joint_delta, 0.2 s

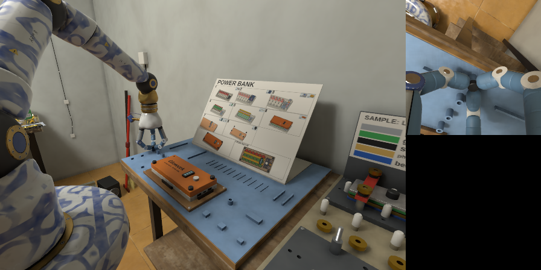R joints -76 45 -40 96 36 52 11, 394 363 878, 0 0 -100, 98 17 0, 11, tips 0 -14 133, 12 6 133, -11 7 133. Torso joints 529. Base. Camera 197 -349 1184, 48 81 -33, 86 -51 -1

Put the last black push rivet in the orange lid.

R500500500500500500500489t500503498i498499498m502499498 B500500500
